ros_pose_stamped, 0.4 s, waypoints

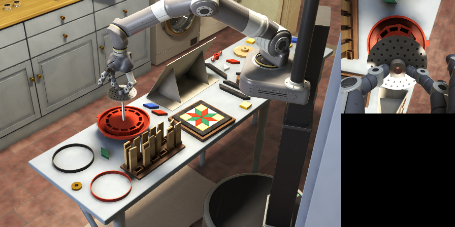R 672 175 1018, 3 -1 -100, 94 -33 3, 29, tips 0 -28 175, 30 100 175, 0 24 178, -30 95 176. Base. Camera -11 1821 2147, 22 -78 -58, -96 -27 1
pose: {position: {x: 0.6724, y: 0.1747, z: 1.0185}, orientation: {x: 0.816, y: 0.577, z: 0.007, w: 0.011}}
gripper: {position: 0.0288}
thumb: {thumb_x: 0.0000, thumb_y: -0.0280, thumb_z: 0.1755}
index: {index_x: 0.0303, index_y: 0.0998, index_z: 0.1747}
middle: {middle_x: 0.0000, middle_y: 0.0242, middle_z: 0.1781}
ring: {ring_x: -0.0303, ring_y: 0.0950, ring_z: 0.1761}
base: {forward: 0.0000, left: 0.0000, turn_left: 0.000}

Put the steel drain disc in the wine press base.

pose: {position: {x: 0.6718, y: 0.1712, z: 0.9283}, orientation: {x: 0.810, y: 0.571, z: 0.119, w: -0.066}}
gripper: {position: 0.0140}
thumb: {thumb_x: 0.0000, thumb_y: -0.0138, thumb_z: 0.1710}
index: {index_x: 0.0303, index_y: 0.0998, index_z: 0.1748}
middle: {middle_x: 0.0000, middle_y: 0.0005, middle_z: 0.1691}
ring: {ring_x: -0.0303, ring_y: 0.0951, ring_z: 0.1760}
